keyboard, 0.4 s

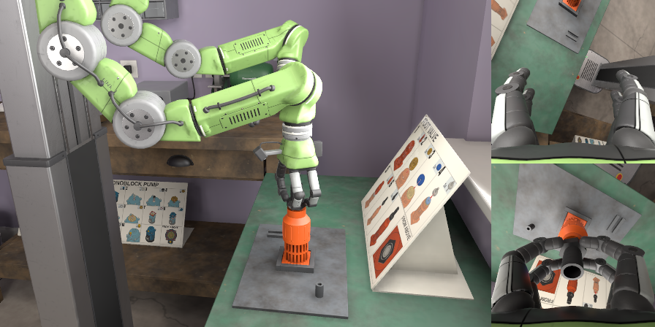R 96 414 871, 0 100 -1, -26 1 97, 20, tips 18 -20 131, 18 17 130, -18 18 130, -18 -17 130. L 84 329 1181, -16 88 -44, -94 -27 -21, 126, tips 18 74 147, 18 -74 147, -18 -74 147, -18 74 147. Base. Camera 564, -1 34 94, 100 3 0

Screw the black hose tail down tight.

R> e51 x15
